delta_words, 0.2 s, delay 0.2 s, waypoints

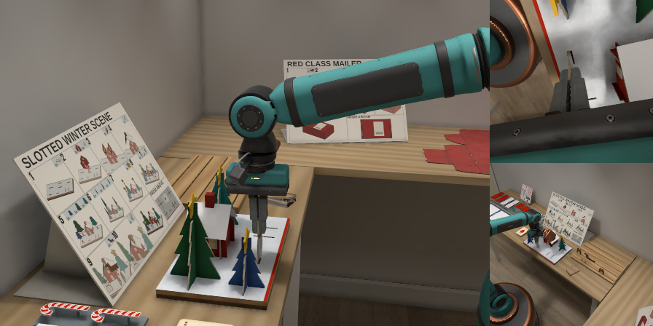R 27 454 929, 3 100 -1, -98 3 20, 2. Base. Camera 548, 0 33 94, 100 0 0

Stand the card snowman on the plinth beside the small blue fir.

R left 1 down 10 close 2 B500500500
